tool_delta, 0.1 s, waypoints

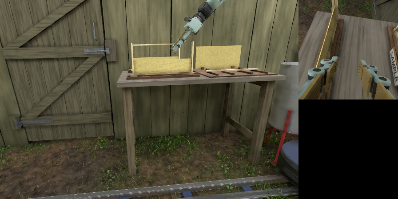R 201 -4 1324, -65 76 -5, -9 -1 100, 50. Base. Camera 1007, -1 30 96, 100 3 0

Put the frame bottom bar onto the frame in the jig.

R435513454500497500500 B501500500
